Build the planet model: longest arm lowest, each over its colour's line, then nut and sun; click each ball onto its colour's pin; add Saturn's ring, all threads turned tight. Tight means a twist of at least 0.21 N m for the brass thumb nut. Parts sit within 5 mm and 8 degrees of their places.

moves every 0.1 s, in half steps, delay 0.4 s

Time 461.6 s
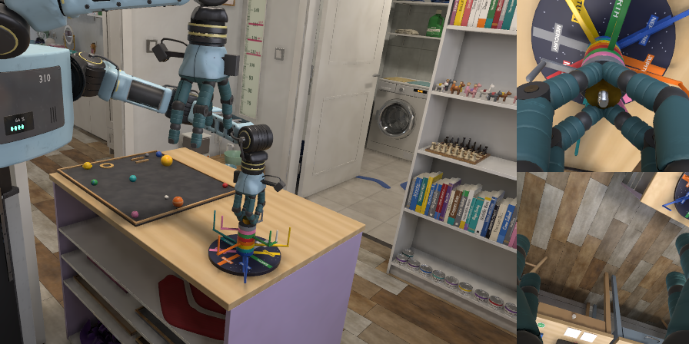C520 R478541417500600500532500595112t519434631i519566631m481566631r481434631e404503406 L504621498500600500438500422000t520506629i519494630m481496629r481505630e451562553

L497500497499630501500
L497500497501624501500t499496498m500508496r500490495
L497498497500586500500t499500499i500505497m500503498r500495497
L497496497500542500500t499507501i500495500m500494501r500505500
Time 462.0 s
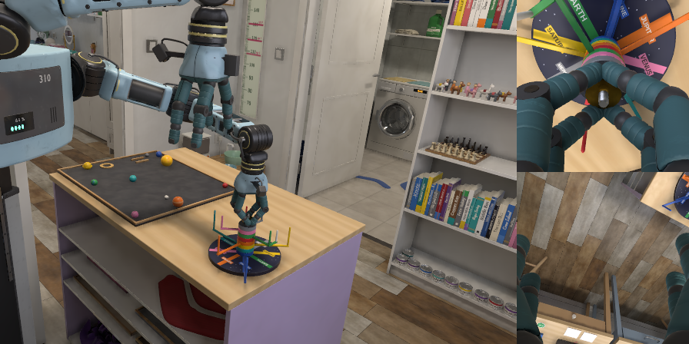C520 R478541417500600500532500595112t519434631i519566631m481566631r481434631e404503406 L504621498501600500400501492000t520506629i519494630m481496629r481505630e452560554

Lt499511502i500489502m500487502r500511501
Lt499511502i500488502m500486502r500512501
Lt500509502i500489502m500487502r500512502
Lt500504501i500495501m500494501r500506501
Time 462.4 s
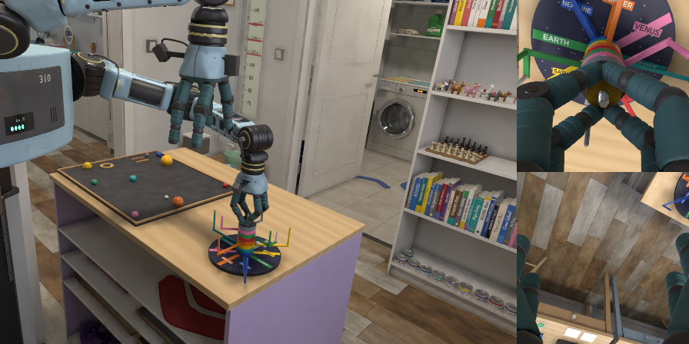C520 R478541417500600500532500595112t519434631i519566631m481566631r481434631e404503406 L504621497500600500417500556000t519508629i519493629m481495629r481507630e452559554

Lt500501500i500499500m500499500r500502500
Lr500499500
Lt500499500
Lt500499500
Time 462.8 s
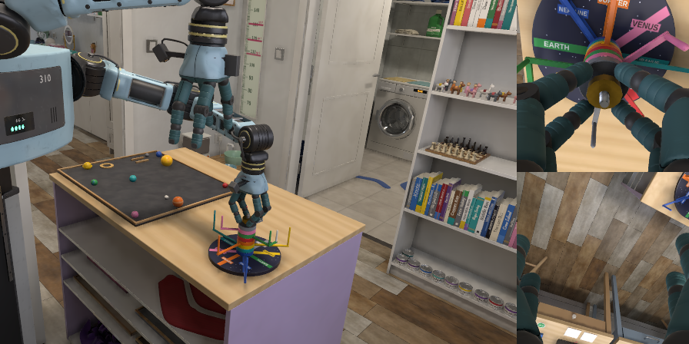C520 R478541417500600500532500595112t519434631i519566631m481566631r481434631e404503406 L504621497500600500418500557020t519519631i519482631m481482631r481518631e452559554

L496498501
hold
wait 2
L497498500500456500500
L497498500500410500500
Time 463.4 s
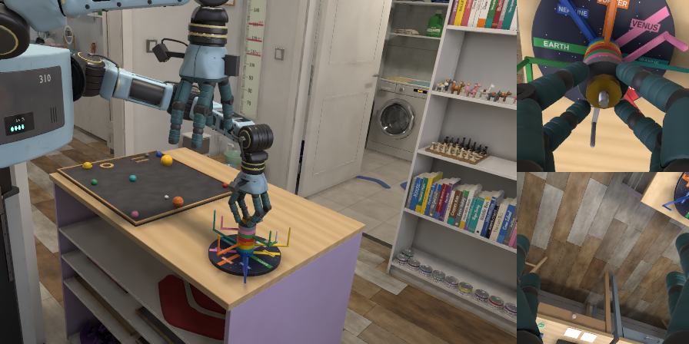C520 R478541417500600500532500595112t519434631i519566631m481566631r481434631e404503406 L504621497500600500418500557020t519518631i519482631m481481631r481518631e452559554

L497498500500378500500e499516493
L497498497500370500500
L497500497501370499500
L496500499501370499500
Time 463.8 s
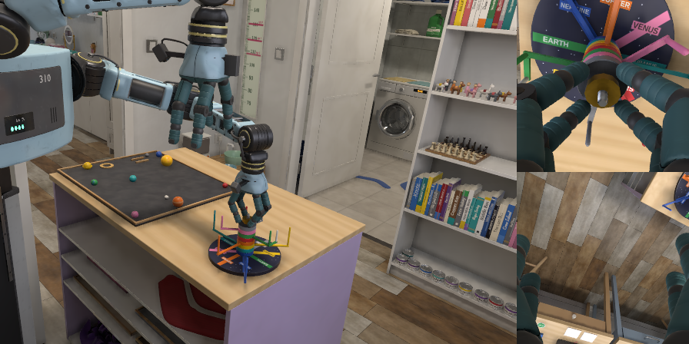C520 R478541417500600500532500595112t519434631i519566631m481566631r481434631e404503406 L504621498500600500406500535020t519518631i519482631m481481631r481518631e452560554

L497498500501370499500
L497498500500368500500
L497498500500368500500
L497498500500370500500
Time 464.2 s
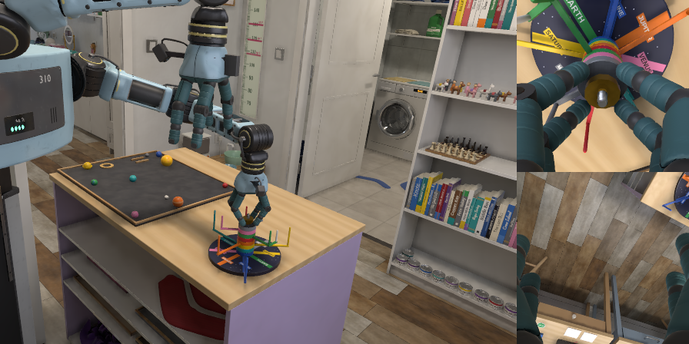C520 R478541417500600500532500595112t519434631i519566631m481566631r481434631e404503406 L504621497500600500410500456020t519518631i519482631m481482631r481518631e451562554

L497498500501370499500
L499498499501370499500
L497500500501370499500
L497498500501370499500
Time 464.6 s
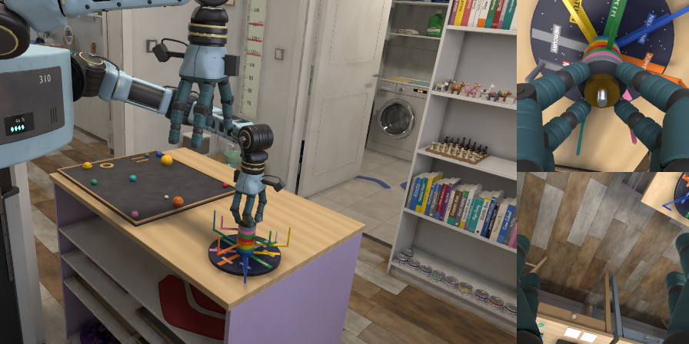C520 R478541417500600500532500595112t519434631i519566631m481566631r481434631e404503406 L504621497500600500481500402020t519518631i519482631m481482631r481518631e451564553

L497498500500370500500
L497498497500368500500
L496500499500368500500
L499498499501370499500
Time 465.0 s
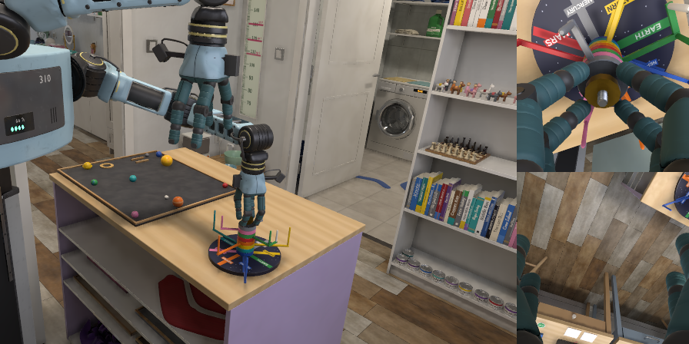C520 R478541417500600500532500595112t519434631i519566631m481566631r481434631e404503406 L504621498500600500550500414020t519518631i519482631m481482631r481518631e450565553

L497498500501370499500
L497498500501370499500
L497498500500370500500
L499498499500370500500
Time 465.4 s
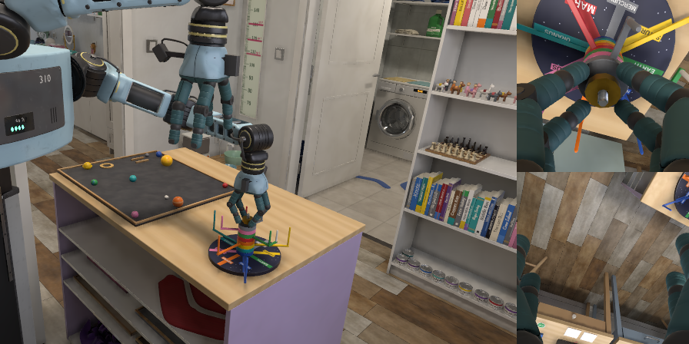C520 R478541417500600500532500595112t519434631i519566631m481566631r481434631e404503406 L504621497500600500598500479020t519518631i519482631m481482631r481518631e450567552

L497500500500370500500e494520486
L496500499500368500500
L497498500501368499500
L497498500501370499500
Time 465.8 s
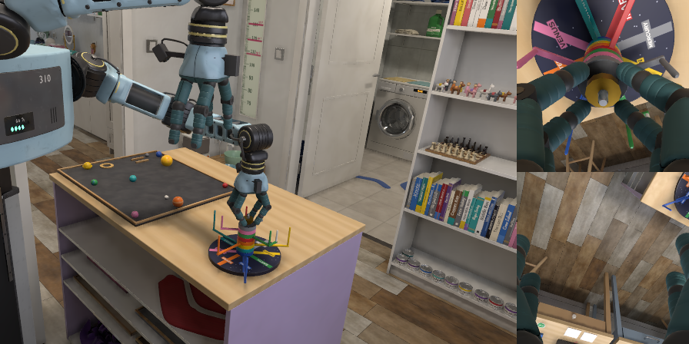C520 R478541417500600500532500595112t519434631i519566631m481566631r481434631e404503406 L504621497500600500576500565020t519518631i519482631m481482631r481518631e449569552

L497498500500370500500
L499500499500378500500t500499500i500501500m500501500r500498500
L497506500500414500500t500495498i500506498m500506498r500493498
L496510499t500499500i500502500m500502500r500499500
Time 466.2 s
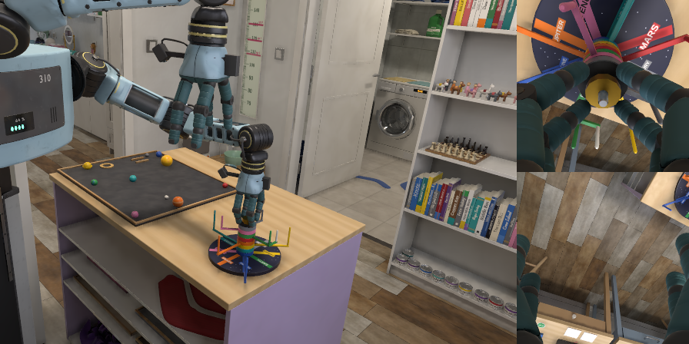C520 R478541417500600500532500595112t519434631i519566631m481566631r481434631e404503406 L504621497500600500504500600020t519518631i519482631m481482631r481518631e448573550

L497508500
L497506500
Li500498501m500498501
hold
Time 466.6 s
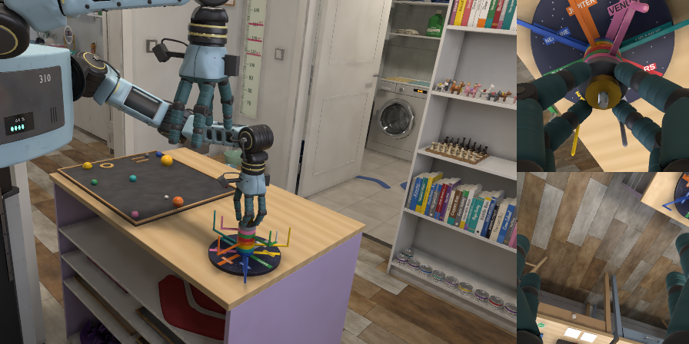C520 R478541417500600500532500595112t519434631i519566631m481566631r481434631e404503406 L504622497500600500458500591014t519515630i519485630m481485630r481514630e447575549

Lr500503501
Lt500502501
Li500497501m500497501
Lr500504501
hold
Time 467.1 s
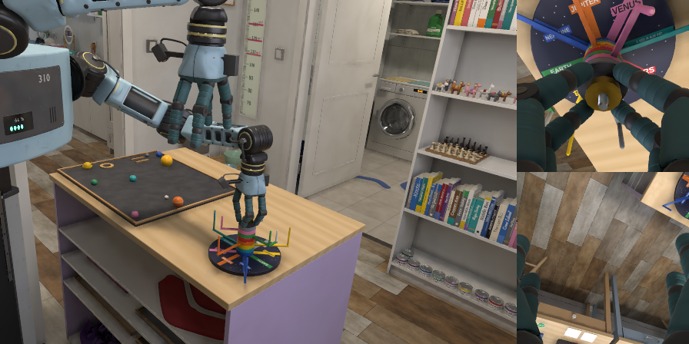C520 R478541417500600500532500595112t519434631i519566631m481566631r481434631e404503406 L504622497500600500457500590015t518516631i519485631m481485631r481515631e447575549

Lt500502501
hold
Lt500503500
Li500498501
Lt500496501i500503501m500503501r500496501
L497502500t500496500i500505500m500504500r500495500
L497498500t500495500m500505500
Lt500494499i500506499m500506499r500494499
Lt500494500i500506500m500506500r500494500
Lt500495500i500505500m500505500r500499500
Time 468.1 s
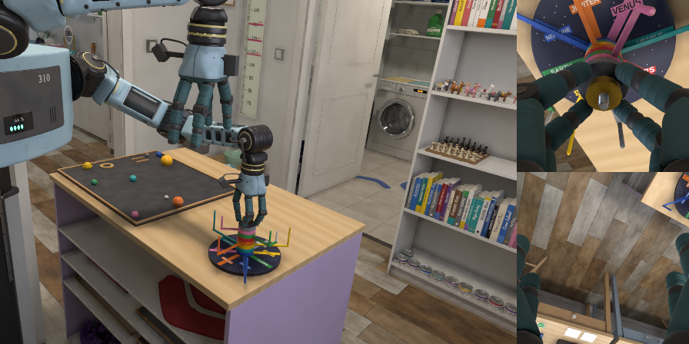C520 R478541417500600500532500595112t519434631i519566631m481566631r481434631e404503406 L504622497500600500457500590013t518515632i519485632m481485632r481516632e447575549

L497498500500504500500t500501500i500500499m500505500
L497500500500540500500t500497499i500505498m500504498r500494498
L497500500500584500500t500494496i500509495m500509495r500488495
L497498500500618500500t500493497m500507496
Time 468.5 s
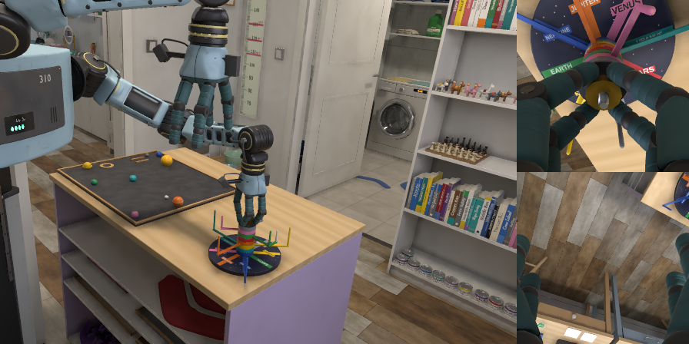C520 R478541417500600500532500595112t519434631i519566631m481566631r481434631e404503406 L504622497500600500457500590004t518510632i519489632m481490631r481512632e447575549

L497498500500628500500t500494497i500510496m500508496r500490496
L497496500500630500500t500494498i500510496m500509496r500490496
L497496500500630500500t500494497i500511495m500510495r500489495
L497496500500632500500
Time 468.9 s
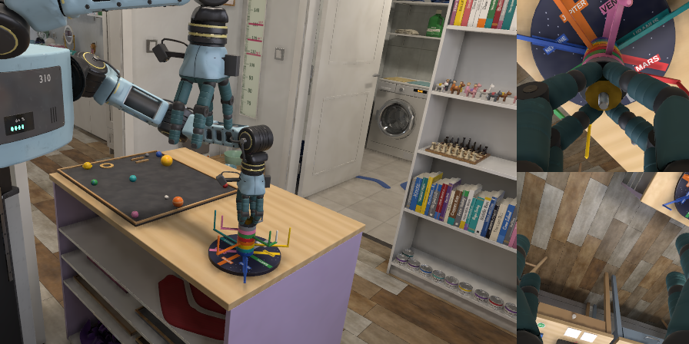C520 R478541417500600500532500595112t519434631i519566631m481566631r481434631e404503406 L504622497500600500498500600000t519507630i519493630m481494630r481508630e447573550

L497496500500632500500
L497496500500630500500t499495498m500509496
L497496500500630500500
L497496500500630500500
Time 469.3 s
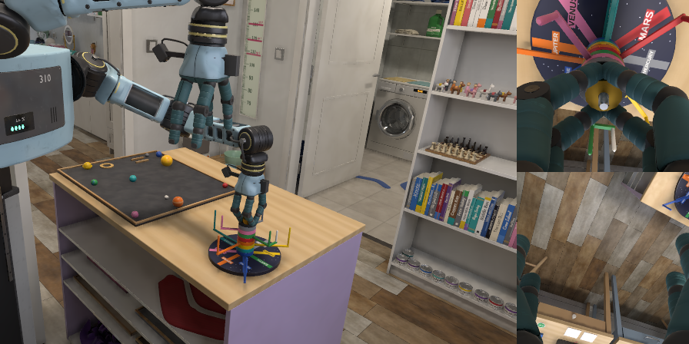C520 R478541417500600500532500595112t519434631i519566631m481566631r481434631e404503406 L504622497500600500572500569000t520505629i519494630m481495629r481506630e449570551

L497496500500632500500
L497496500500632500500
L499496499499630501500
L499496499499630501500
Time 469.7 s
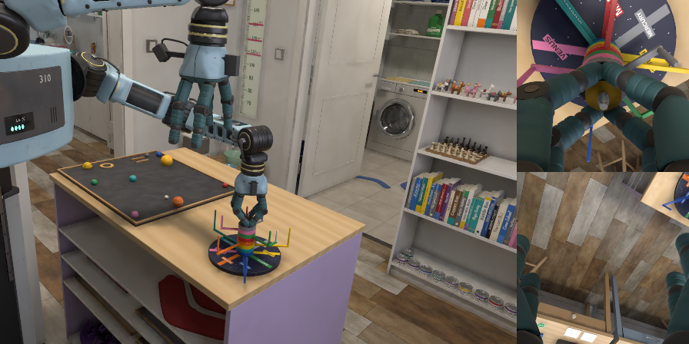C520 R478541417500600500532500595112t519434631i519566631m481566631r481434631e404503406 L504622497500600500600500494000t519505629i519494630m481495629r481506630e449568552

L499496499500630500500
L499496499500632500500
L499496499500632500500
L497496500500630500500
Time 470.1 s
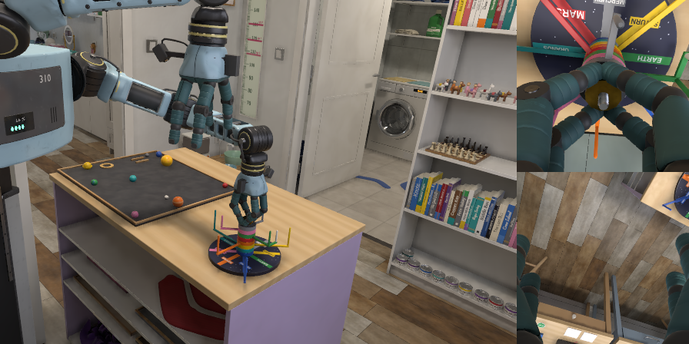C520 R478541417500600500532500595112t519434631i519566631m481566631r481434631e404503406 L504622498500600500564500423000t519505629i519494630m481495630r481506630e450565553

L497496500499630501500
L497496500499630501500
L497496497499632501500
L497496497500632500500
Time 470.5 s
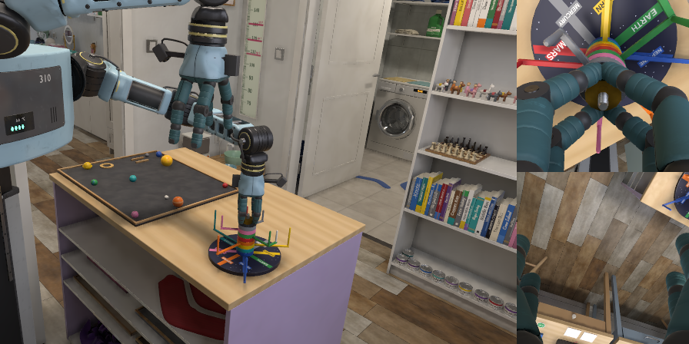C520 R478541417500600500532500595112t519434631i519566631m481566631r481434631e404503406 L504622498500600500477500403000t519505629i519494630m481495630r481506630e451563553

L496496499500632500500
L496496499500630500500
L496496499499630501500
L496494499499630501500
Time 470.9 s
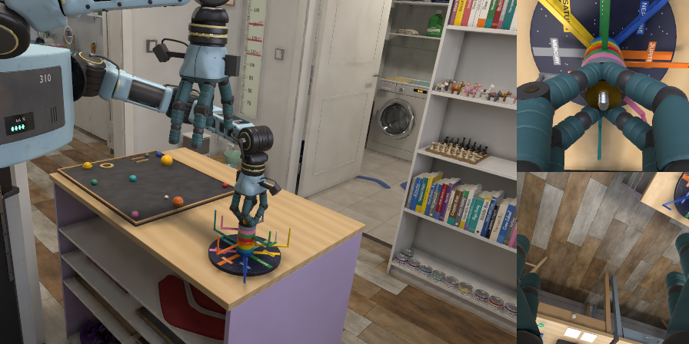C520 R478541417500600500532500595112t519434631i519566631m481566631r481434631e404503406 L504622498500600500418500442000t519505629i519494630m481495630r481506630e451562553

L496494499500626500500
L496494499500590500500t499499499i500506497m500504497r500495497
L496492499500546500500t499506501i500497500m500495500r500504500
Lt499512501i500490501m500488501r500510501
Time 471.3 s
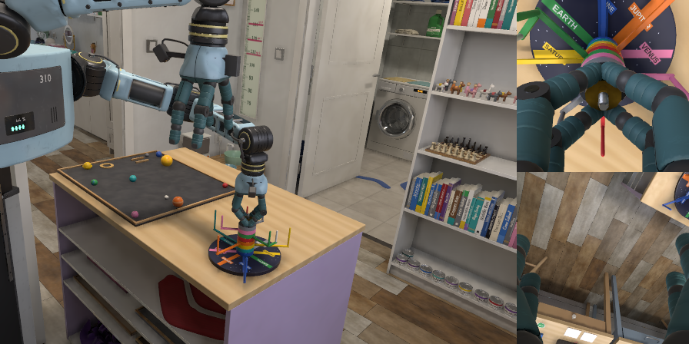C520 R478541417500600500532500595112t519434631i519566631m481566631r481434631e404503406 L504622497500600500405500530000t519505629i519494630m481495630r481506630e452560554

Lt499512501i500488501m500487501r500511501
Lt500511501i500489501m500488501r500510501
Lt500504501i500495501m500493501r500505501
Lm500498500
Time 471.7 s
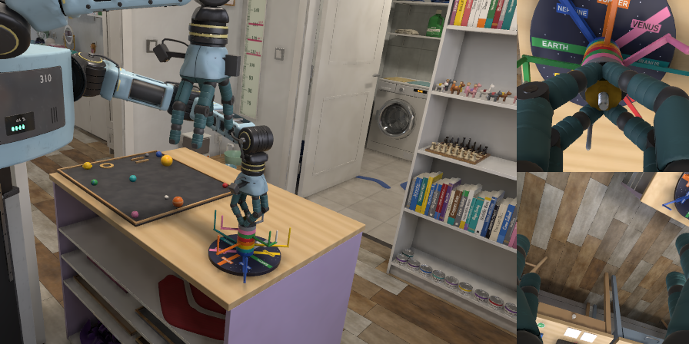C520 R478541417500600500532500595112t519434631i519566631m481566631r481434631e404503406 L504622497500600500418500557003t519510630i519491630m481491630r481510630e452559554

L497500500500496500500t500499500m500501500r500499500
L497498500500460500500t500499500i500501500r500499500e500510494
L497498500501416499500
L497498500501384499500
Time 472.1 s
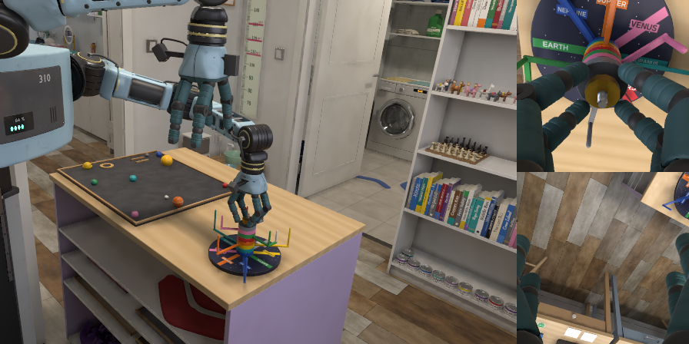C520 R478541417500600500532500595112t519434631i519566631m481566631r481434631e404503406 L504621497500600500418500557022t519519631i519481631m481480631r481519631e452559554

L497498500501372499500
L497498500500370500500
L497498500500368500500
L497500500500368500500
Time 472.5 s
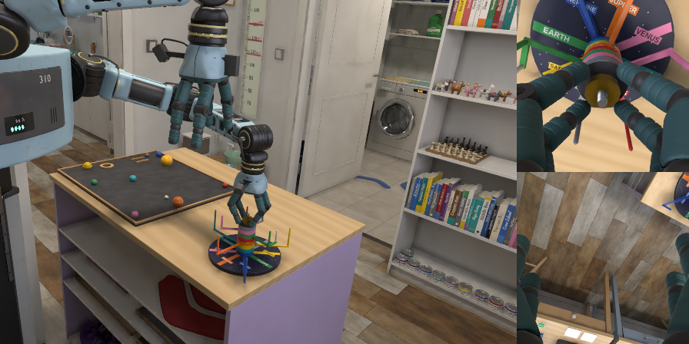C520 R478541417500600500532500595112t519434631i519566631m481566631r481434631e404504406 L504621497500600500402500518020t519518631i519482631m481482631r481518631e451561554

L499500499501370499500
L499498499501370499500
L496498499500370497500
L496498499500368497500
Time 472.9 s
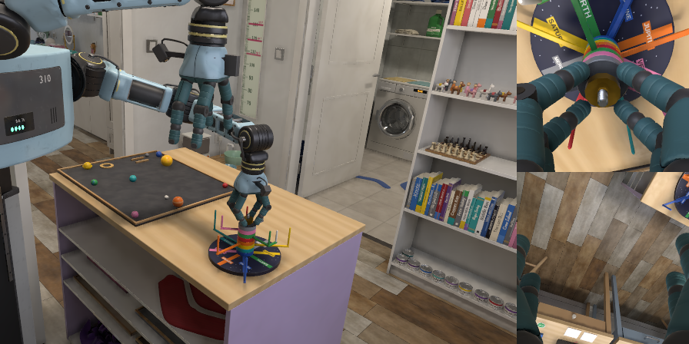C520 R478541417500600500532500595112t519434631i519566631m481566631r481434631e404504406 L504621498499600500420500440020t519518631i519482631m481482631r481518631e451562554

L497498500500370500500
L497498500500370500500
L497498500500370500500
L497498500501370499500
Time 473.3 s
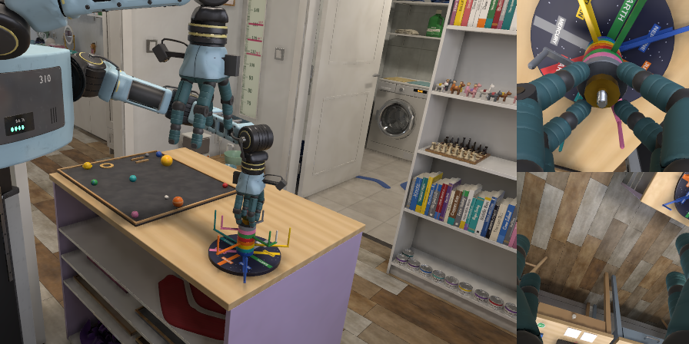C520 R478541417500600500532500595112t519434631i519566631m481566631r481434631e404504406 L504621497500600500489500401020t519518631i519482631m481482631r481518631e451564554

L499498499501370499500
L496498499500368500500
L496500499500368500500
L497498500500370500500e494518492
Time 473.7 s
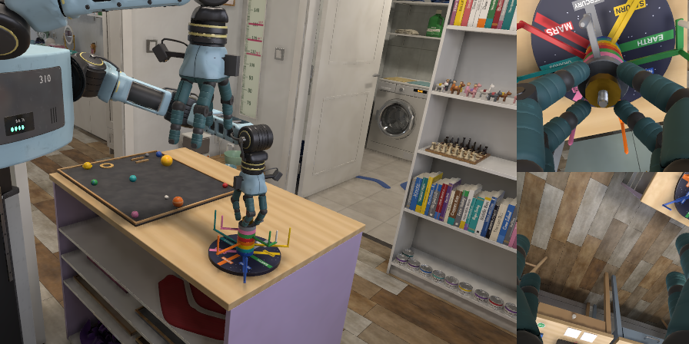C520 R478541417500600500532500595112t519434631i519566631m481566631r481434631e404504406 L504621498500600500573500432020t519518631i519482631m481482631r481518631e450565553

L499498499500370500500
L497500500501370499500
L497500500501370499500
L497498500500370500500
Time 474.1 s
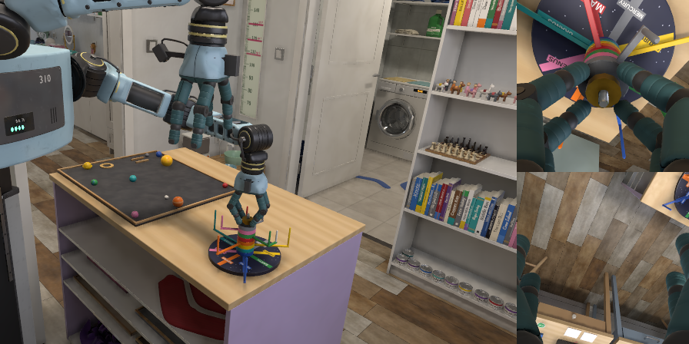C520 R478541417500600500532500595112t519434631i519566631m481566631r481434631e404504406 L504621497500600500600500507020t519518631i519482631m481482631r481518631e450568552

L499498499500370500500
L499498499500368500500
L497498500500368500500t500495500i500505500m500504500r500495500
L497498500500370500500
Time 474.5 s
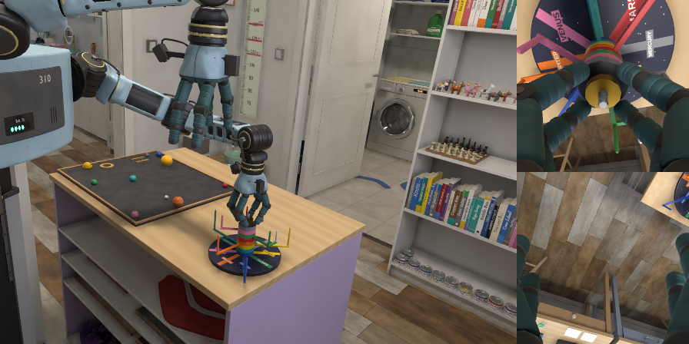C520 R478541417500600500532500595112t519434631i519566631m481566631r481434631e404504406 L504621498500600500570500571020t519518631i519482631m481482631r481518631e449570551

L496500499500376500500t500495500i500505500m500504500r500495500
L496500499501410499500t500495500i500505500m500504500r500495500
L497502500t500495500i500505500m500504500r500495500
L497500500500486500500t500495500i500505500m500504500r500495500
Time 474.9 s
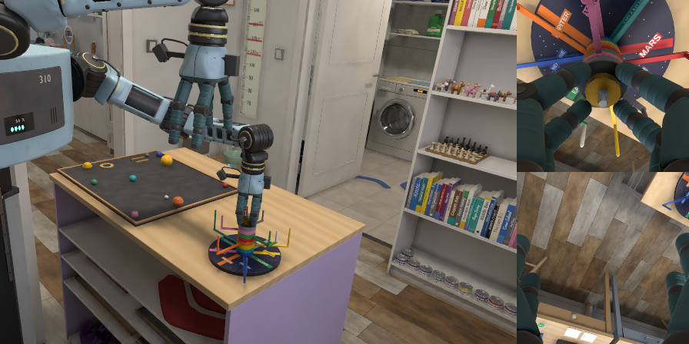C520 R478541417500600500532500595112t519434631i519566631m481566631r481434631e404504406 L504621498500600500496500600014t519515631i519485631m481484631r481515631e448573550

Lt500494500i500500499m500504500r500501500
Lt500500499m500504501
Lt500498499i500503499m500501500r500498499
Lt500496498i500509497m500505498r500491497
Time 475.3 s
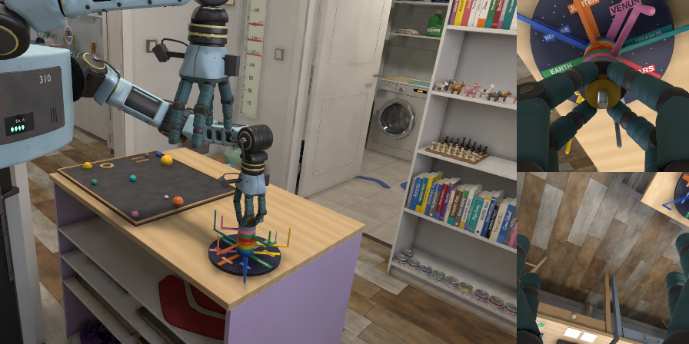C520 R478541417500600500532500595112t519434631i519566631m481566631r481434631e404504406 L504621498500600500457500590004t519509632i519489632m481489631r481511632e447574549

L497500500500506500500t500492497i500513495m500509495r500487495
L497500500500542500500t500490496i500514494m500512494r500485494
L499498499500584500500i500511496r500488495
L497498497500616500500i500511495
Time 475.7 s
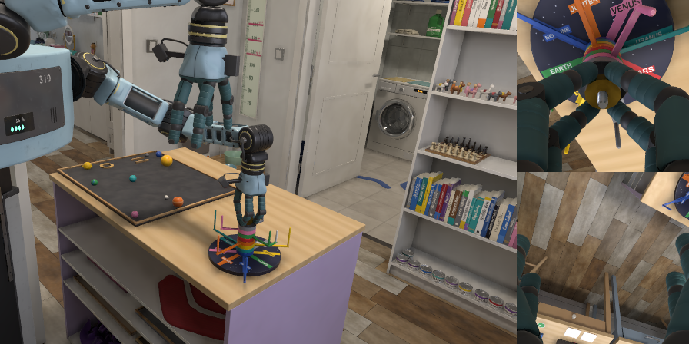C520 R478541417500600500532500595112t519434631i519566631m481566631r481434631e404504406 L504622498500600500457500590002t519508631i519490631m481490631r481511631e447574549

L496498499500628500500i500512495r500490495
L496496499500630500500
L496496499500630500500
L497496500500630500500
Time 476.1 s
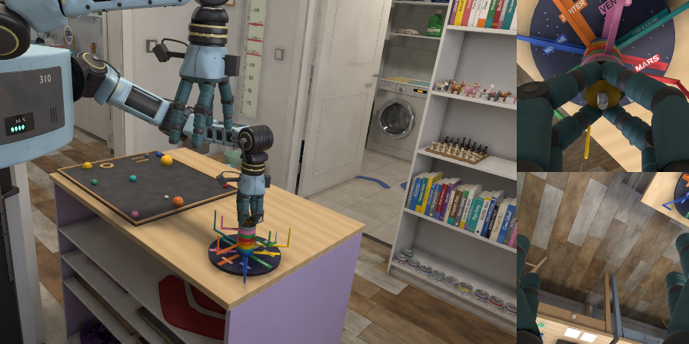C520 R478541417500600500532500595112t519434631i519566631m481566631r481434631e404504406 L504622498500600500498500600000t519505630i519493630m481494629r481506630e448573550

L497496500499632499500
L497496500500632500500
L497496500500630500500
L497496500500630500500
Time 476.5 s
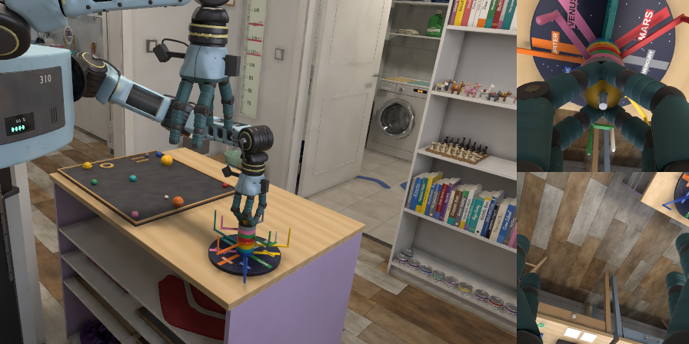C520 R478541417500600500532500595112t519434631i519566631m481566631r481434631e404503406 L504622497500600500572500569000t520504630i519494630m481494629r481506630e449570551

L497496500500630500500
L497496500500630500500
L497496500500630500500
L497496500499632501500
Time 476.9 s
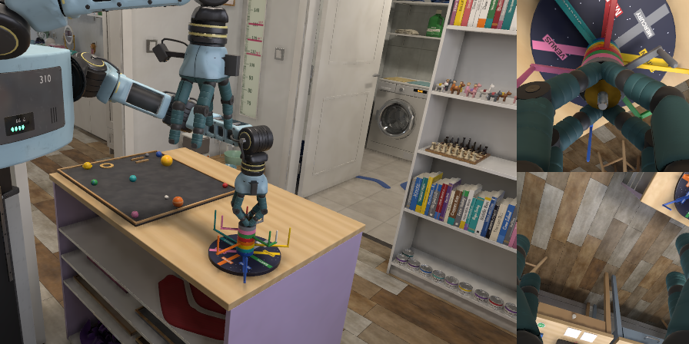C520 R478541417500600500532500595112t519434631i519566631m481566631r481434631e404503406 L504622497500600500599500484000t520504630i519494630m481494629r481506630e450567552

L497496500499632501500
L497496500500632500500
L497496500499630499500
L497496500500630500500
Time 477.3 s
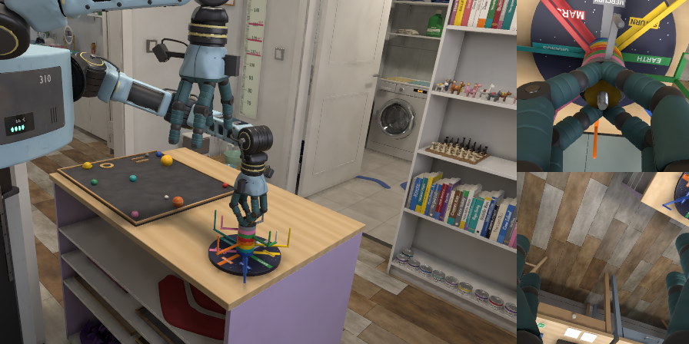C520 R478541417500600500532500595112t519434631i519566631m481566631r481434631e404503406 L504622497500600500555500417000t520504630i519494630m481494629r481506630e450565553

L497496500499630501500
L497496500500632500500
L497496500500632500500
L497496500500632500500
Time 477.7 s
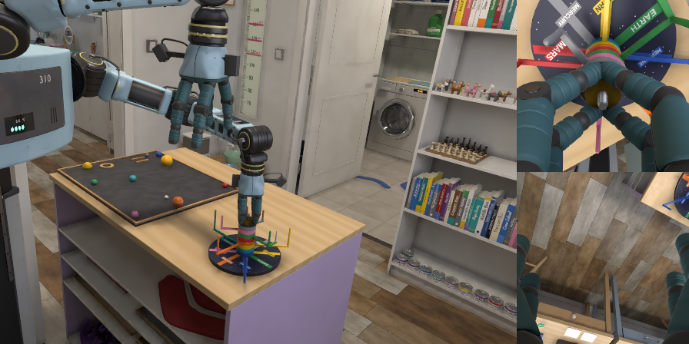C520 R478541417500600500532500595112t519434631i519566631m481566631r481434631e404503406 L504622497500600500477500403000t520504630i519494630m481494629r481506630e451563554

L497496500501630501500
L497496500501630501500
L497496500499630501500
L497496500499632501500
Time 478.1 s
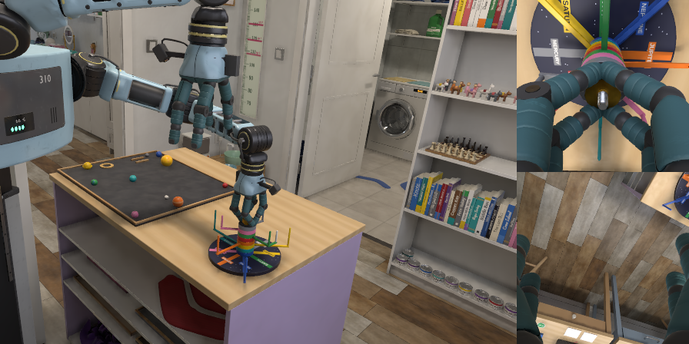C520 R478541417500600500532500595112t519434631i519566631m481566631r481434631e404503406 L504622498501600500418500442000t520504630i519494630m481494629r481506630e451561554

L496496499500626500500
L496494499501590501500t499498499i500507497m500504498r500494498
L496494499501546501500t499507500i500497499m500495500r500504500
Lt499513501i500490501m500489502r500511501
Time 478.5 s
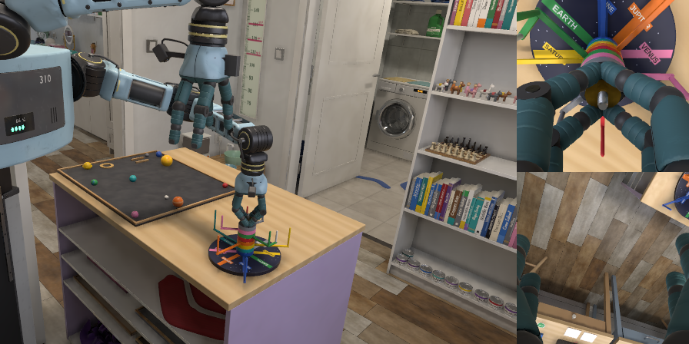C520 R478541417500600500532500595112t519434631i519566631m481566631r481434631e404503406 L504622498500600499402500520000t520504630i519494630m481494629r481506630e452560554

Lt499513501i500489501m500488502r500512501
Lt499510501i500489501m500489502r500512501
L499498499t500504501i500494501m500494501r500506501
Li500498500m500498500r500502500
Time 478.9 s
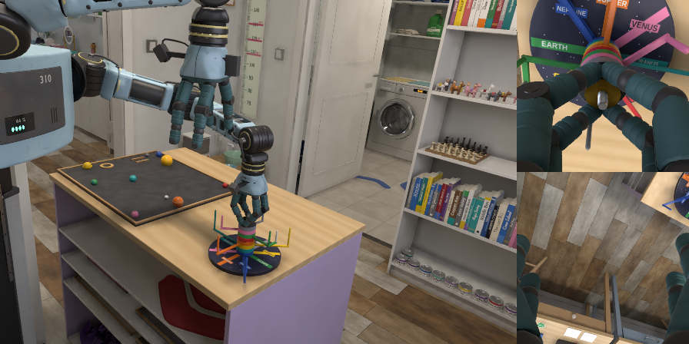C520 R478541417500600500532500595112t519434631i519566631m481566631r481434631e404503406 L504622497499600500418500557003t519510630i519490630m481490630r481509630e452559554

Lt500499500m500501500r500499500
L497498500500494497500i500501500
L497498500500458497500
L497498500500416500500
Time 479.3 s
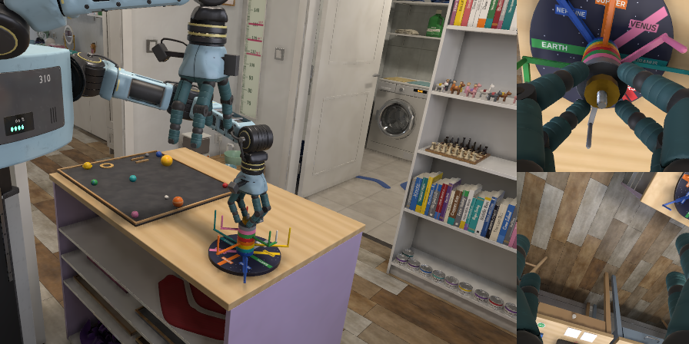C520 R478541417500600500532500595112t519434631i519566631m481566631r481434631e404504406 L504621497499600500418500557022t519519631i519481631m481481631r481519631e452559554

L497498500500384500500e499514493
L497498500500372500500
L497498500500370500500
L497498500500370500500
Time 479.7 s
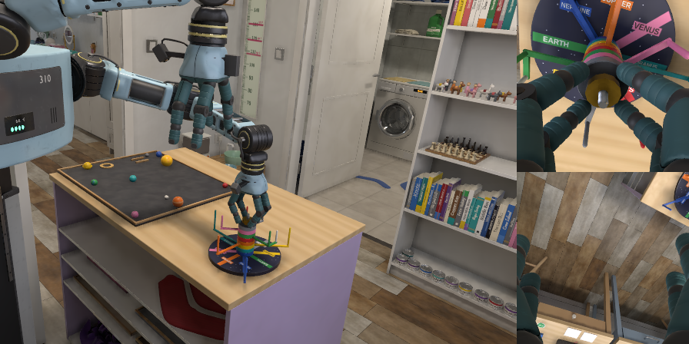C520 R478541417500600500532500595112t519434631i519566631m481566631r481434631e404504406 L504621497500600500407500536020t518518631i519482631m481482631r481518631e452559554

L496498499501370499500
L496500499501370499500
L499498499501370499500
L497498500500368500500
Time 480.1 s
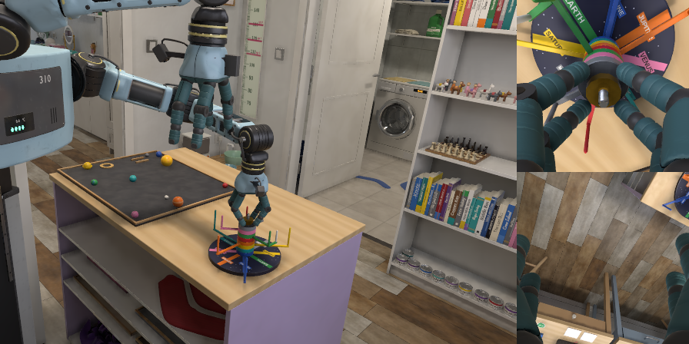C520 R478541417500600500532500595112t519434631i519566631m481566631r481434631e404504406 L504621497500600500409499458020t518518631i519482631m481482631r481518631e451562554

L497498500500368500500
L497500500501370499500
L497498500501370499500
L497498500501370499500
